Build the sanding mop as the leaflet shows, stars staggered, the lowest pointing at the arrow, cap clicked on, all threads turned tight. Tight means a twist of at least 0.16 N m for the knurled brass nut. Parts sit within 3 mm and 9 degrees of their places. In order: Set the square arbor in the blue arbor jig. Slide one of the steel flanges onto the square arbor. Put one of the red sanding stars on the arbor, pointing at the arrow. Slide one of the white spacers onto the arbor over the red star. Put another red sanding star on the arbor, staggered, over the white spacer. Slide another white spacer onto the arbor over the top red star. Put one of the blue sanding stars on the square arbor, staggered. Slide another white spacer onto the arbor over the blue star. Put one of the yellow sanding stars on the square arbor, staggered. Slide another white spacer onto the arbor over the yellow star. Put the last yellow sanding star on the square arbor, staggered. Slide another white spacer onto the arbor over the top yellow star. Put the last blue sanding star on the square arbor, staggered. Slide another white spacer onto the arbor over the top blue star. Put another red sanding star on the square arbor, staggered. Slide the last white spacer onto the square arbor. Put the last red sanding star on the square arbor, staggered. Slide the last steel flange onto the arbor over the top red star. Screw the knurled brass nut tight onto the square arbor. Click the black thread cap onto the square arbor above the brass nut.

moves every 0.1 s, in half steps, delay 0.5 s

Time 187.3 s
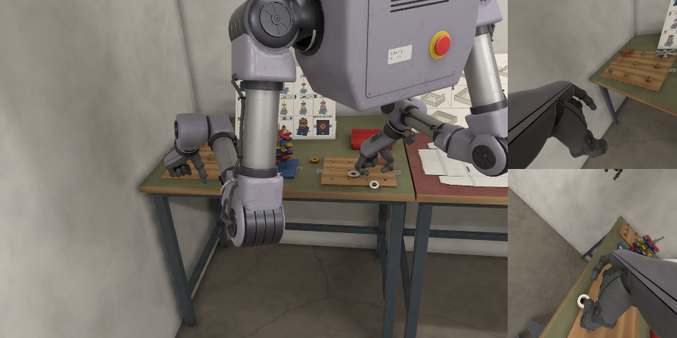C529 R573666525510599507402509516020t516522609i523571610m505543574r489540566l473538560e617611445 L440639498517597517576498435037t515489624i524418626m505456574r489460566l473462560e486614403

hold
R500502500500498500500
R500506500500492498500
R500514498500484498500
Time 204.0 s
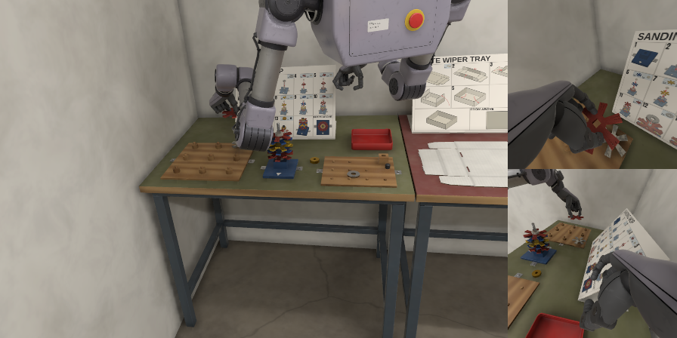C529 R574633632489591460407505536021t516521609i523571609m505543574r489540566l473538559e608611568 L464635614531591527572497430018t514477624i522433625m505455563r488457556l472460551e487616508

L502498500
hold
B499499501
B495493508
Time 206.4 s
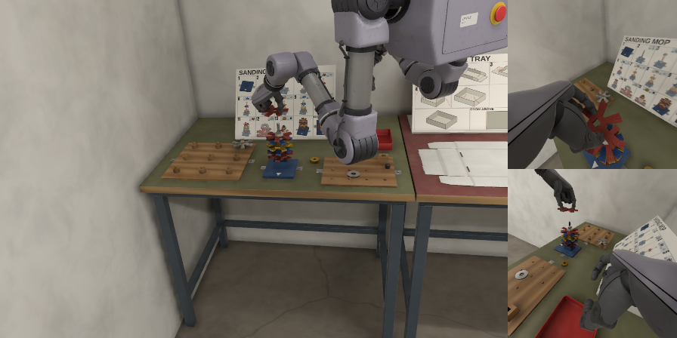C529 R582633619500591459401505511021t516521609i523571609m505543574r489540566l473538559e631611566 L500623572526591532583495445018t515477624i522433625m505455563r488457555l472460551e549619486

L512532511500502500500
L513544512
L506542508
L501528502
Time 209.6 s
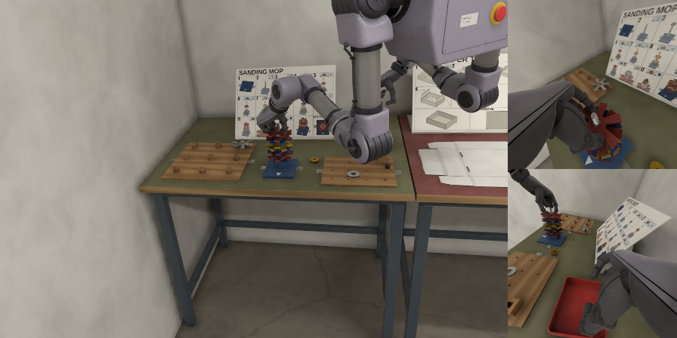C529 R601646612486591462411505545028t515516609i524576610m505543574r489540566l473538559e655618550 L502644575524593527584494445021t514479624i523430626m505455563r488457555l472460551e558619485

R554538477502530501500 L460478454t500497500
R536528482500522500500 L467482462i500501500r500500501
R520514495 L480490480r500500501
hold
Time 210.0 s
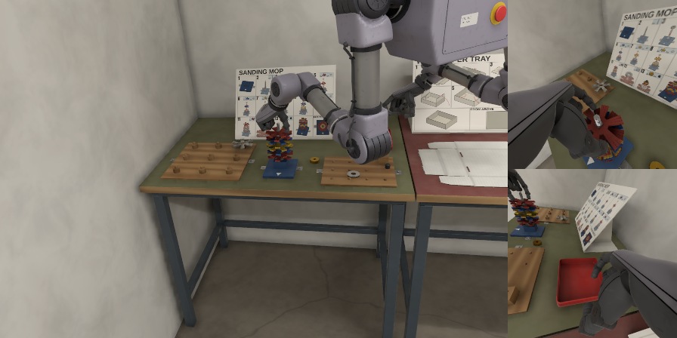C529 R617657607474591468430504571028t515516609i524576610m505543574r489540566l473538559e678615533 L501641573524593527584494445040t515492624i524417626m505456570r489459562l473461556e557619485

hold
hold
hold
B498501505
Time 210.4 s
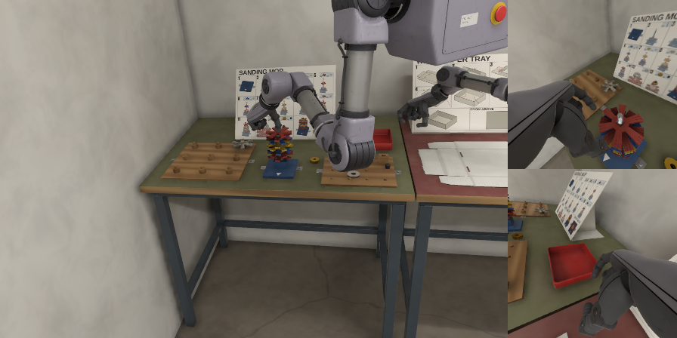C529 R627664603468591475445504584028t515516609i524576610m505543574r489540566l473538559e690609523 L494637565524593527584494445036t515489624i524418626m505457574r489460565l473462559e544618473

B496501515
B492502526
B489503537
B485504547
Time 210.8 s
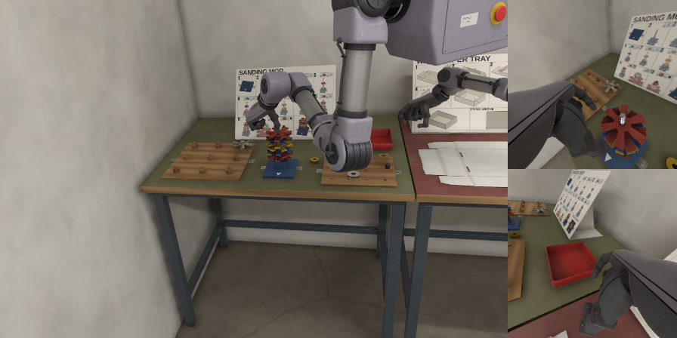C529 R627664603468591475446504584028t515516609i524576610m505543574r489540566l473538559e691609522 L494637565524593527584494445036t515489624i524418626m505457574r489460566l473462559e542618472

B483504557
B480504564
B479505571
B477505577
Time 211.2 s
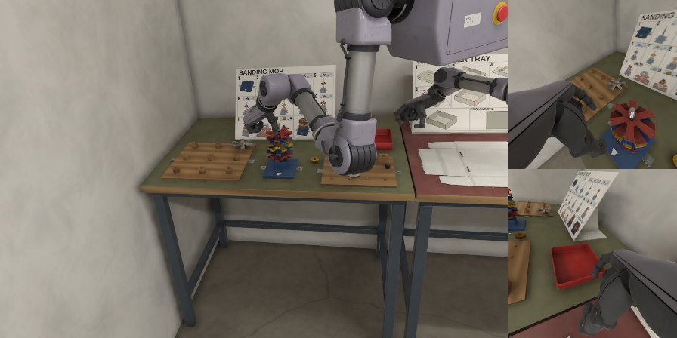C529 R622664602469591473441504581028t515516609i524576610m505543574r489540566l473538559e690609524 L491636558523593528586494450036t515489624i524418626m505457574r489460566l473462559e543618468

B476506581
B475506582
B474506585
B474505583
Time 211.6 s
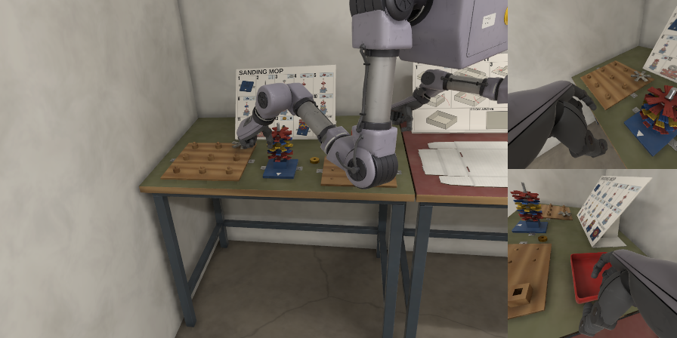C529 R607664596474591469429504570028t515516609i524576610m505543574r489540566l473538559e688609530 L485636530518593532593494465036t515489624i524418626m505457574r489460566l473462559e551618452

B474505582
B476505578
B477505574
B480505568
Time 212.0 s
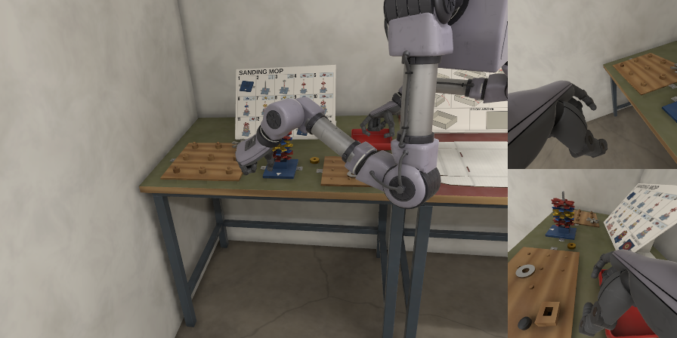C529 R588664583482591463414504551028t515516609i524576610m505543574r489540566l473538559e682609538 L485636491510593535599494487036t515489624i524418626m505457574r489460566l473462559e566617431

B482504560
B484504553
B487503542
B491502531
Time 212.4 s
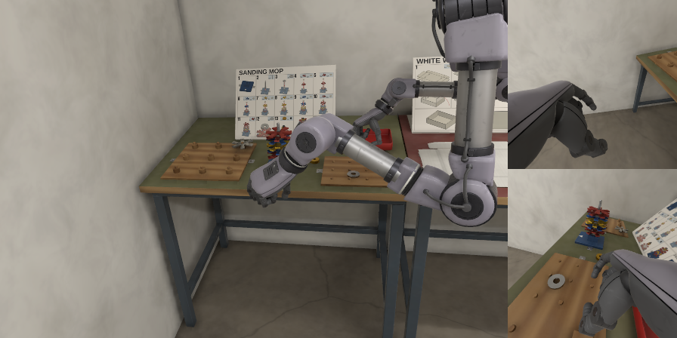C529 R573664567491591460405504530028t515516609i524576610m505543574r489540566l473538559e675609544 L494637454502593536599494510036t515489624i524418626m505457574r489460566l473462559e587617413

B494502521
B497501510
hold
hold
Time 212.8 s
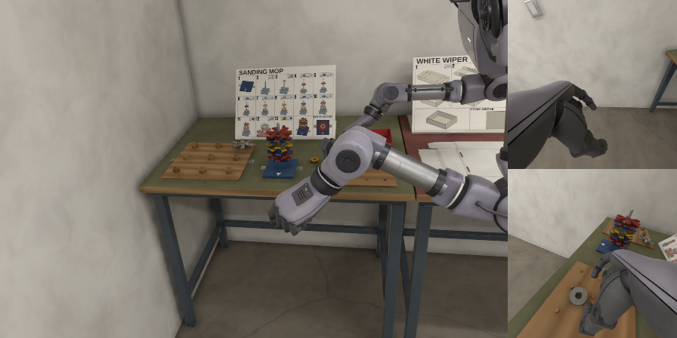C529 R565664554498591459401504514028t515516609i524576610m505543574r489540566l473538559e668609548 L505637428496593536596494527036t515489624i524418626m505457574r489460566l473462559e606617404

R499514503
R498532501
R499548498
R497554499
